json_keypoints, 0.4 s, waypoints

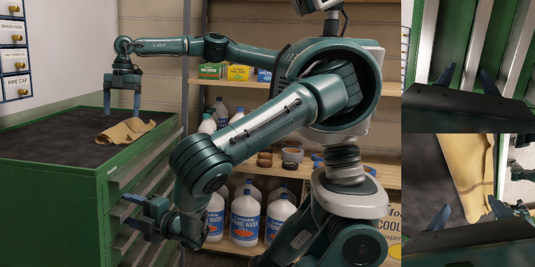R 625 -82 1032, -1 17 -99, -100 1 1, 88. L 510 161 828, 94 -35 0, 1 0 -100, 58. Base. Camera 181 932 1265, 17 -95 -26, -98 -19 3
{"right": {"points": [626.1, -102.2, 1150.4, 679.1, -82.9, 1031.5, 571.0, -81.3, 1032.8]}, "left": {"points": [397.4, 203.2, 827.1, 510.0, 161.1, 788.7, 509.6, 161.0, 866.7]}, "base": [0.0, 0.0, 0.000]}

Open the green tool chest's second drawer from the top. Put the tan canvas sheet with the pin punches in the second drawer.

{"right": {"points": [626.1, -102.3, 1140.4, 670.1, -82.7, 1021.6, 580.0, -81.4, 1022.6]}, "left": {"points": [397.4, 203.3, 827.1, 509.9, 161.1, 808.7, 509.7, 161.1, 846.7]}, "base": [0.7, -0.1, 0.000]}
